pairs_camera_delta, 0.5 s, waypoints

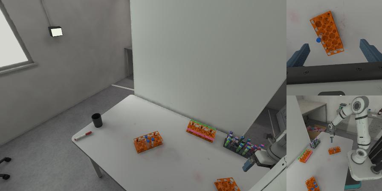R 537 348 566, 0 82 57, 98 10 -14, 110. Base. Camera 873, 0 -82 -57

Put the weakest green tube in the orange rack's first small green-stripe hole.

position x=+0 y=+0 z=+1 | base forward=+35 left=+1 turn_left=-4.1
